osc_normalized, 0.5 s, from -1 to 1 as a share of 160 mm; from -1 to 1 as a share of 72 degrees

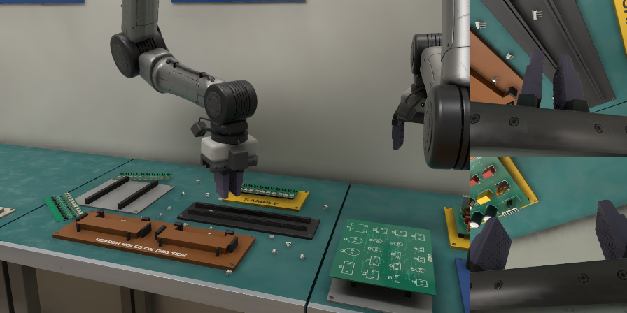R 216 -239 953, 13 -4 -99, 26 97 0, 94. L 86 116 867, 7 6 -100, 72 -69 2, 15. Base. Camera -724 -172 1186, 91 31 -28, 32 -95 0

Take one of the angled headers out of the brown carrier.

[0.000, 0.000, 0.000, 0.000, 0.000, 0.000, -1.00, -0.389, -0.036, -0.102, -0.012, 0.053, -0.660, 0.68, 0.000, 0.000, 0.000]
